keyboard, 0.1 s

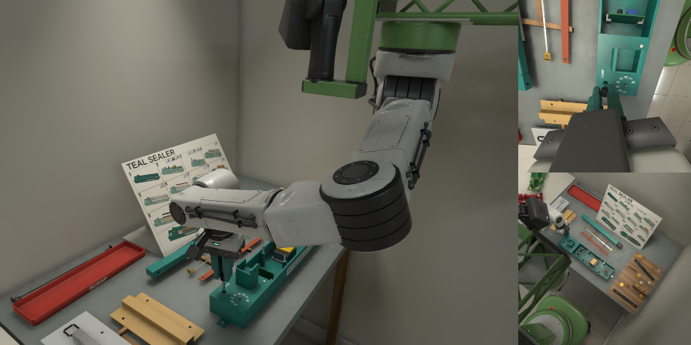R -65 511 642, 4 99 12, 95 0 -30, 14. Base. Camera 617, 1 37 93, 100 -3 0

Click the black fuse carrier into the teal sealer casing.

> f1 x14
